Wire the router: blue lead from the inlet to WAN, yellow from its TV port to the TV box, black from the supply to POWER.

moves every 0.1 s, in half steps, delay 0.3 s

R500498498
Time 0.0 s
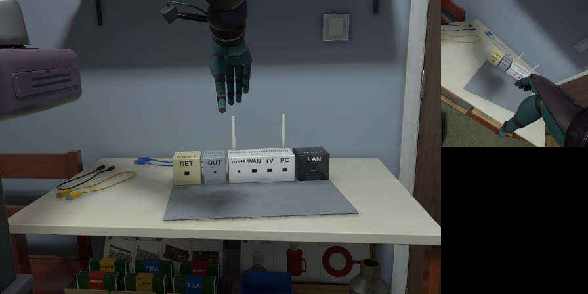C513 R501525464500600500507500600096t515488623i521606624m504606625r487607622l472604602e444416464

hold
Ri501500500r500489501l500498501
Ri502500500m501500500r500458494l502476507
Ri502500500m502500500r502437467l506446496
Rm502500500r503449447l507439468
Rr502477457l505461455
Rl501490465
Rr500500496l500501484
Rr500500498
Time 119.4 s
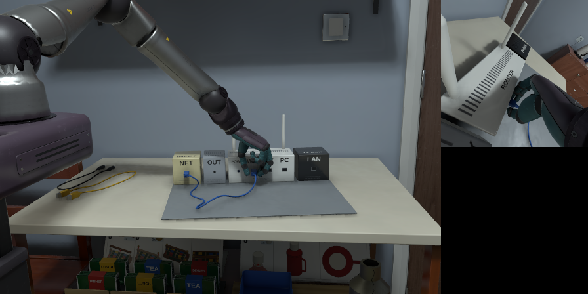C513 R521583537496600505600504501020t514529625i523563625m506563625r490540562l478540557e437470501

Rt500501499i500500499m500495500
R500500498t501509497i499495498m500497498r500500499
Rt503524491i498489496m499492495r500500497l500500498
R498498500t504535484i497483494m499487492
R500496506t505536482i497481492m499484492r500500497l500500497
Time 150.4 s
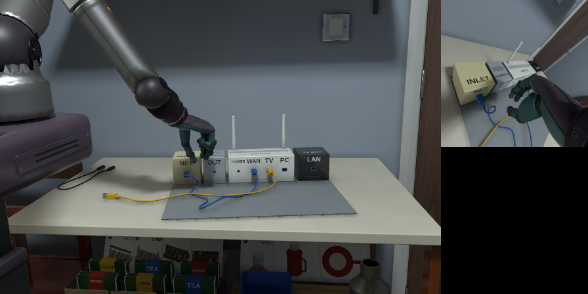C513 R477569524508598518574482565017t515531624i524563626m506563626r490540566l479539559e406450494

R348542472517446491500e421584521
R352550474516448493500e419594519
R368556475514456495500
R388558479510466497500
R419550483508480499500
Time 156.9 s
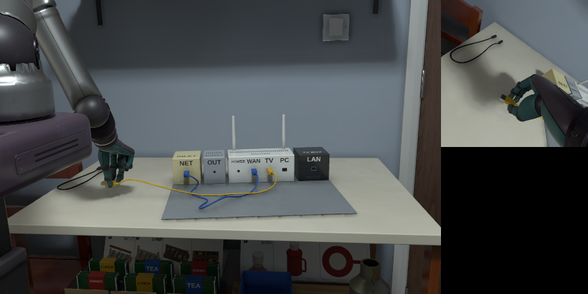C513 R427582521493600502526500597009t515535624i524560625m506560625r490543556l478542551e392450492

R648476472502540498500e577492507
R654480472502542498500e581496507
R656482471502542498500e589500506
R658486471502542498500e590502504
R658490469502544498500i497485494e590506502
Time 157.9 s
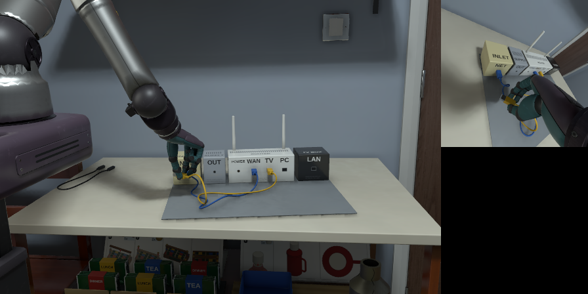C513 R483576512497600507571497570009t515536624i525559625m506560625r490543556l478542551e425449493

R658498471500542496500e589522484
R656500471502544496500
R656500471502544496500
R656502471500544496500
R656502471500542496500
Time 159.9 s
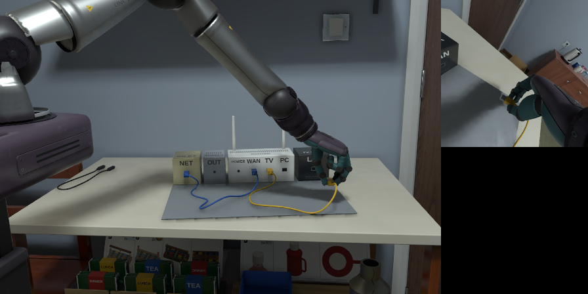C513 R564579498507600505600493501010t516535625i524560625m506559625r490543556l478542551e473466478

R496498500
hold
R496496500
hold
hold
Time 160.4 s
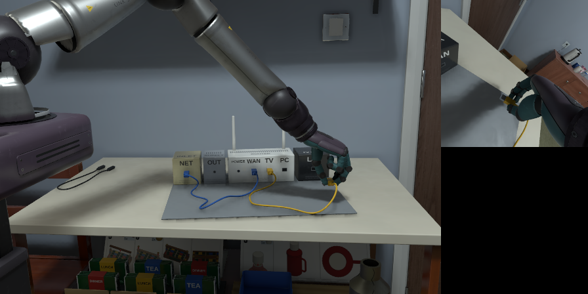C513 R564579498507600505600493501010t516535624i524559625m507559625r490543556l478542551e473466478

R497498518t502524491i497487495
R497502540t503524490m499489495
R495508576500502502500t503525490e501530516
R495516601498504502500i498486495e499546522
R496520617t503526490
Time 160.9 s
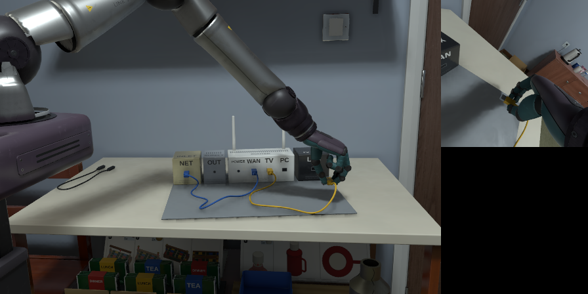C513 R564579502507600505600493501009t516535624i523559625m507559625r490543556l478542551e472467479

R496520619498504500500t503526489i498486494m498488494
R495514605t503527489i498485494
R496508586500502500500
R496502564
R497498548
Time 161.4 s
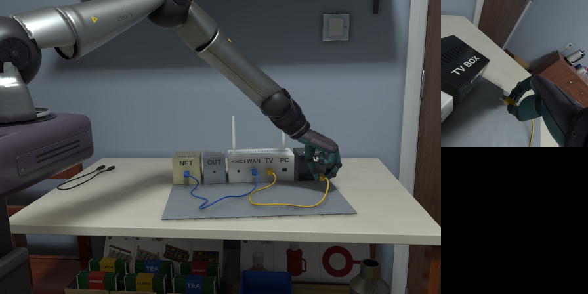C513 R564582522506600504600494499009t516535624i523559625m506559625r490543556l478542551e472478483

R496498536
R498498530
R500500524500500506500
R501498520501500512500
R503496514501500516500
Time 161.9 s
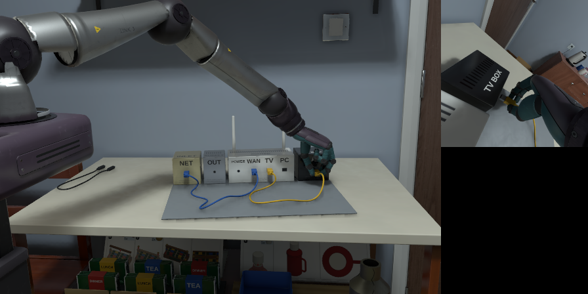C513 R564583533506600504600494499009t516535624i524559625m506559625r490543556l478542551e472484485

R503496510501500514500
R499496508500500500500
R494498506499500484500
R490500507500500472500
R488498505502500470500
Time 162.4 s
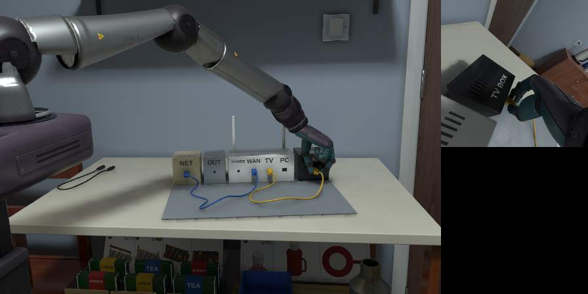C513 R564583536498600504600502498009t515535624i524559625m506559625r490543556l478542551e476488482

R492498505501500486500
R496496504500500506500
R500496504501500512500
hold
hold
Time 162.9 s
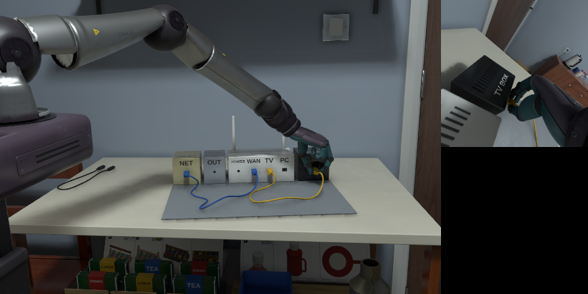C513 R564583536510599503599490498009t514535624i524559625m506560625r490543556l478542551e470487488

hold
hold
R495496510504498500500t506530486i497483493m500485492
R495494518506498502500t507533484i497482492m500484491
R495494522510498501500t507534484
R495494522510498503500
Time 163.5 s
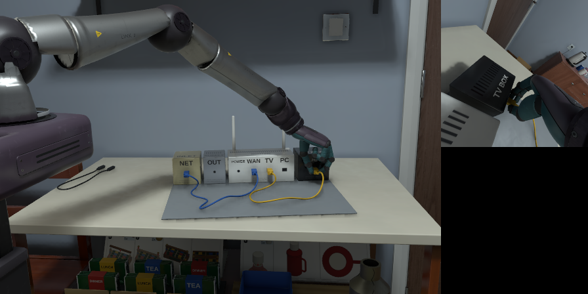C513 R564583536506600504600494498009t514535624i524559625m506559625r490543556l478542551e472487486

R493496522512496497500t507534483i496482492m497484492
R491496521512494493500
R491496519508498497500
R491494517504504504500
R493494516502504504500
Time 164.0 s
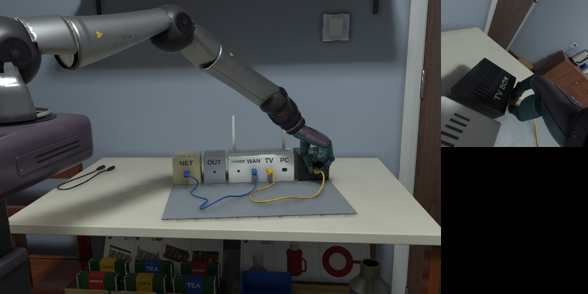C513 R564583537505600508600495498009t513535624i523558625m509559624r490543556l478542551e473487485

R491494517502500500500t511534483
hold
R491494517502496498500
Rt511534483m496483491
hold
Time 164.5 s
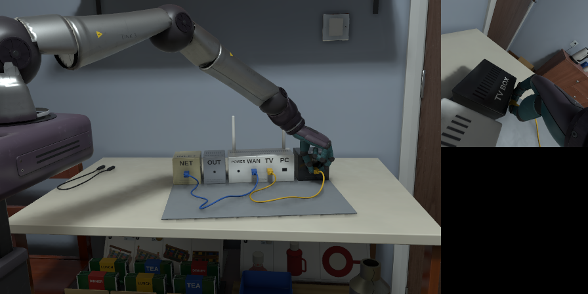C513 R564583538505599509600495497009t512536624i522559625m509560625r490543556l478542551e473487485

hold
hold
R496496504t511534483m503485493
R496496498
R496496494
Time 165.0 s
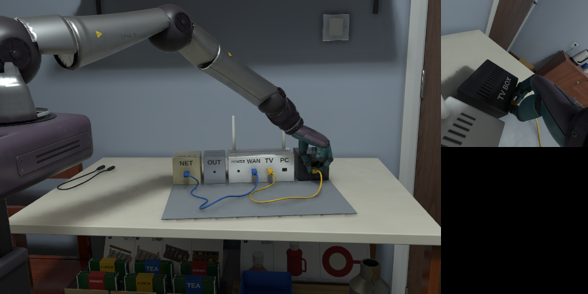C513 R564583539505599509600495498009t513535624i521559625m502559624r490543556l478542551e473487485

R497496492
R497496492
Rm500484492
hold
Rt506534484
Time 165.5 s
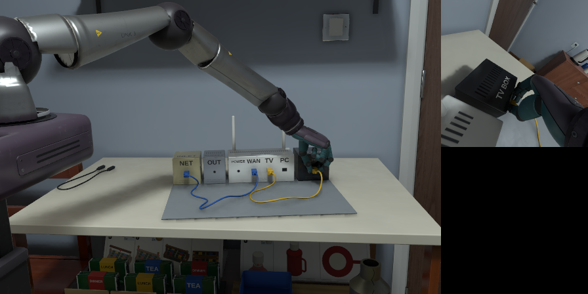C513 R564583538505599510600495499009t516536624i522559625m505559625r490543556l478542551e473486485

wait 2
Rt503518493i499490496m499492496
Rt500500499i500500501m500499500
Rt500498500i500502500m500502500
Rt500496500i499504500m500504500
Rt499495500i500506499m500506500r500499502l500499501
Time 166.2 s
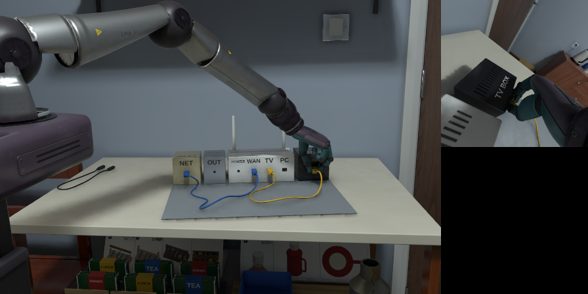C513 R564583537505599510600495499011t517534624i523560625m507559625r490543556l478542551e473485485

Rt498495500i501505500m499505500r501497503l500499504
Rt498498500i501501500m499502500r500498506l500499503
Ri501499500r500499504l501499505
R498490496r500500503
R495474490r500500502l501499504
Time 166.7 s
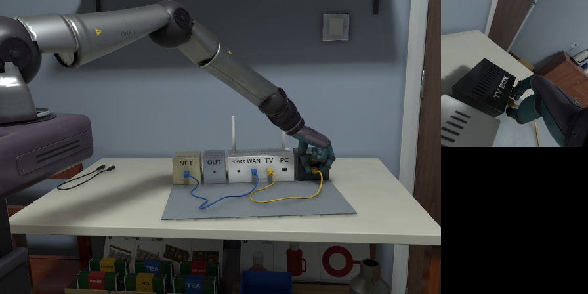C513 R564582537505599510600495498023t516528624i523566625m507566625r490540559l478540554e473485485

R491446479496494500500m500500501r500500502e499440486
R480414463492486505500r500500502
R467400450486478507500r500500502l500500501
R456404443484476507500r500500502
R450424449486478505500
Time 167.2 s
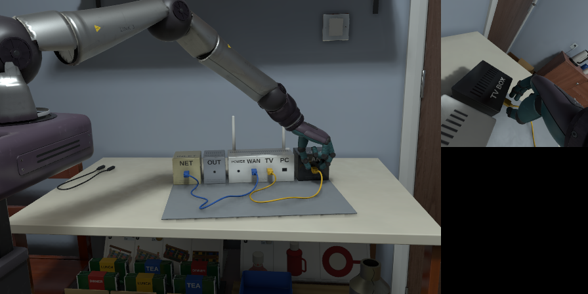C513 R562574534504600508600496502022t515528624i523565625m506565626r490540564l479539559e472477483

R455448461490484505500
R468470472492490503500
R483484483496494502500
hold
hold
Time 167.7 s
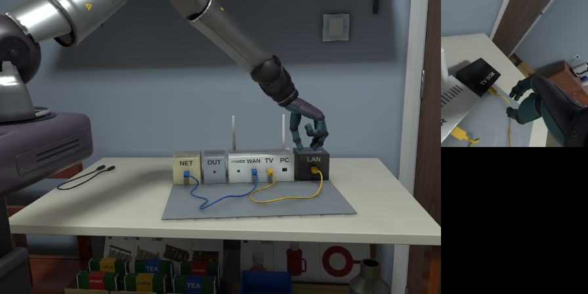C513 R554562525501600500599499515022t515528624i523565625m506565626r490540566l479539560e469458477

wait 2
Rt500499500i500502501m500499499
Rt499491502i499512503m499492494
Rt499476502i497526502m499481477
Rt500468500i496533499m499480461
Rt501469497i493528496m501489463
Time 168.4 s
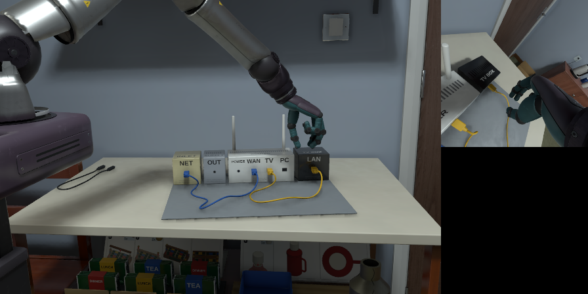C513 R554561525500600500599500516025t515526625i523569627m506563624r490540566l479539560e469457476

Rm501499476
Rm500500488
hold
Rm500499497
hold
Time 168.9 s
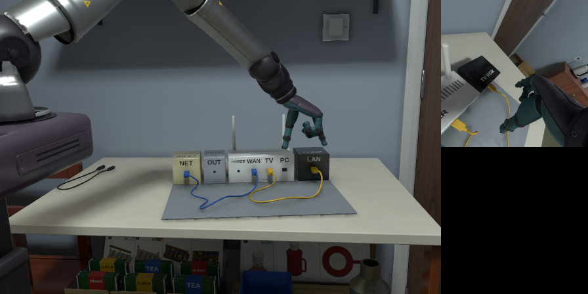C513 R554561525500600500599500516069t515490624i516604625m506544579r490540566l479539560e469457476

hold
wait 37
B498504497
B495514490
B491526481
B488538473
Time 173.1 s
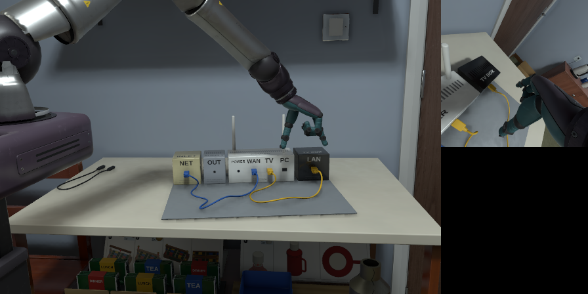C513 R554562524500600500599500515071t515488623i516604624m506543575r490540566l479539560e469457475

B485548466
B482556461
B481560458
B481561457
B482559457
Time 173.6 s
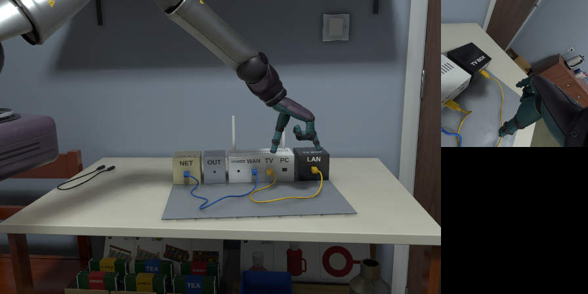C513 R541561505500600500600500503071t515488623i516604624m506543575r490540566l479539560e453456468

B483555460
B485548466
B488538473
B491526481
B495514489
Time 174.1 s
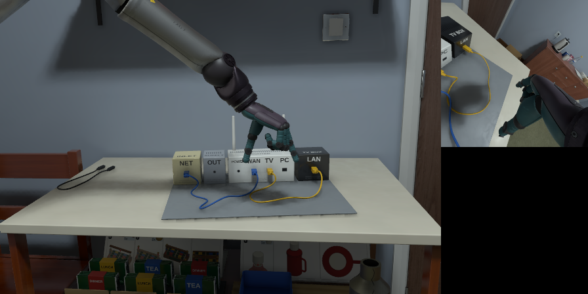C513 R523561484500600500599500489071t515488623i516604624m506543575r490540566l479539560e430457460

hold
hold
hold
hold
hold
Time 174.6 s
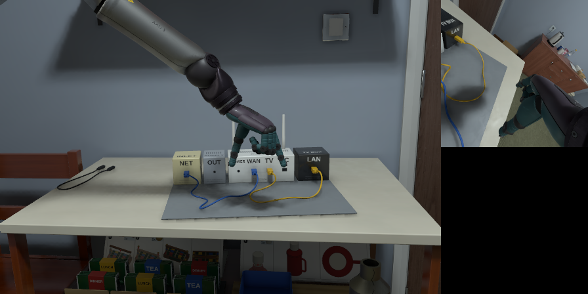C513 R520562480500600500599500486071t515488623i516604624m506543575r490540566l479539560e424457458

hold
hold
hold
hold
hold
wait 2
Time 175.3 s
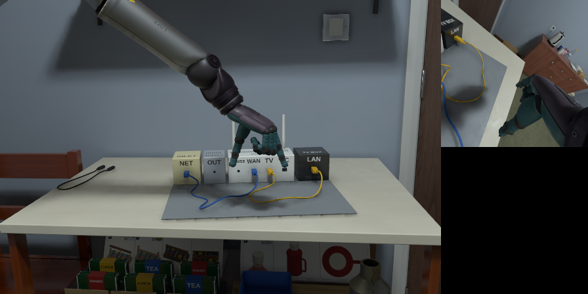C513 R520561480500600500599500486071t515488623i516604624m506543575r490540566l479539560e424457458

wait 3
R485498509t500513501i499492501
R468500524502502500500t500516500i499488501
R439502550504504500500t500514498i500489501
R413506572508504499500t500510492i500494498
R392506587508506497500t500512485i500493490
R380508596508506497500t500510486i500490485
R376508600508506497500t501511490i501490484
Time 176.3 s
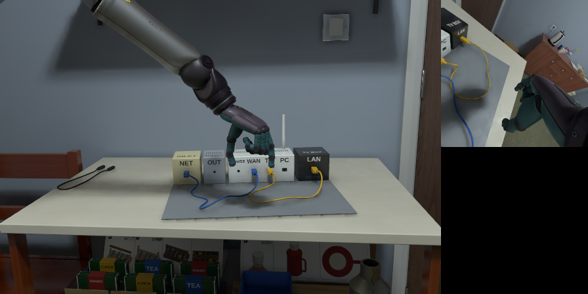C513 R510562488500600503599500484044t515508619i515589625m506543575r490540566l479539560e419454464

R375510603510506497500t502516496i502490491
R375512603510506499500i502490496e403496577
R375512603510506499500i501491499e402502569
R375512603510508499500t500497499i500498499m500500499e402506563
R375514603510508497500t500500498i501494497m500500497r500501498l500500498e398512561
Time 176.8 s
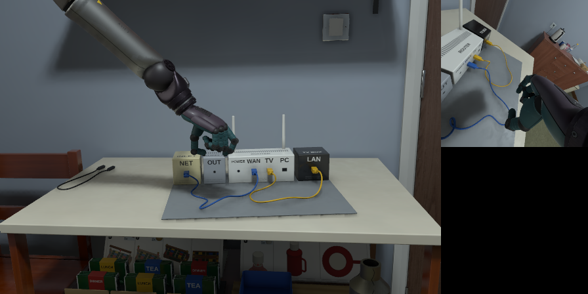C513 R489564507502600508598500481016t517527607i517573608m506543575r490540566l479539560e400451482

R375516603510506497500t500497500i501495500m501500500r500500501l501500500e398516557
R374516601508506497500t500501500i500496501m500500501r500500501
R375518603508506499500t500501500i500499501m500500501r500500501l500500501
R377518602508506497500t501511496i501492496m500500498r500500498l500500498
R375520603510506497500t500502499i500497499m500501500r500500499l500500499
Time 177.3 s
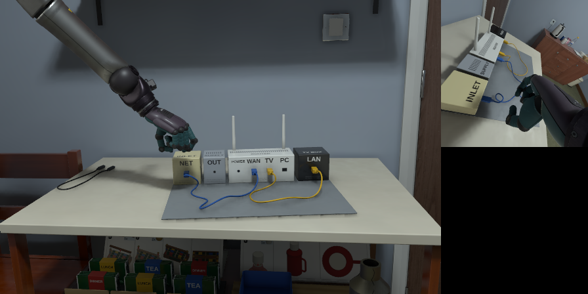C513 R464567528504599515597500476012t517527606i518565607m507543574r490540566l479539559e380453494

R376520600510506497500t500507498i501492497m500500498r500500498l500500498
R376522600510506497500t499496503i499504503m500500502r500500501l500500501
R376524600510506497500t500497502e425544523
R376528600510506497500r500500502
R376530600510506497500l500500501
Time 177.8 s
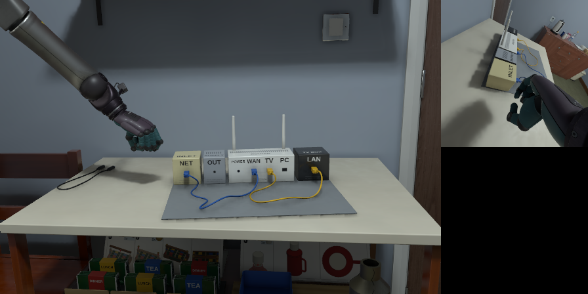C513 R440571550507598521596499472002t517534604i519559605m506543573r490540564l479539558e361460502

R376534600510506499500
R378538600510506497500
R380542598510506497500
R384546594510506497500
R395548583508506497500
